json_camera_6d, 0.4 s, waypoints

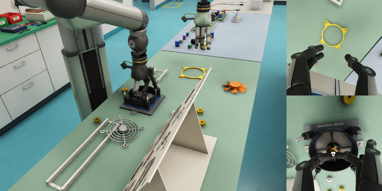R -3 -8 987, 7 84 54, 48 -51 72, 5, tips 0 -14 129, 23 89 140, 0 9 131, -23 79 145. L 277 -256 1112, 6 84 54, 10 -54 84, 56, tips 0 38 145, 23 -36 146, 0 -36 147, -23 -103 129. Base. Camera 573, -8 -84 -54
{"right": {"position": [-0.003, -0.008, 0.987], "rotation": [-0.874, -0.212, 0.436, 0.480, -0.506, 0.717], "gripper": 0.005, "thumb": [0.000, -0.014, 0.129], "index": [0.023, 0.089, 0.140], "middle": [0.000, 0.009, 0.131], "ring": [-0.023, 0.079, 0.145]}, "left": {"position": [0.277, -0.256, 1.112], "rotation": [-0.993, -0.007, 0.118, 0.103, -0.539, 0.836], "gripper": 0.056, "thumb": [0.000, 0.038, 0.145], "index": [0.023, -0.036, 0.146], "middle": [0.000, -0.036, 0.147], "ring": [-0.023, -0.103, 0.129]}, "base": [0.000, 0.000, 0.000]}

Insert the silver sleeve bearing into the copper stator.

{"right": {"position": [-0.003, -0.006, 0.987], "rotation": [-0.874, -0.212, 0.437, 0.480, -0.506, 0.716], "gripper": 0.000, "thumb": [0.000, -0.005, 0.124], "index": [0.023, 0.089, 0.140], "middle": [0.000, -0.003, 0.124], "ring": [-0.023, 0.078, 0.145]}, "left": {"position": [0.277, -0.256, 1.112], "rotation": [-0.993, -0.007, 0.118, 0.103, -0.539, 0.836], "gripper": 0.056, "thumb": [0.000, 0.037, 0.145], "index": [0.023, -0.036, 0.146], "middle": [0.000, -0.036, 0.147], "ring": [-0.023, -0.102, 0.129]}, "base": [0.000, 0.000, 0.000]}
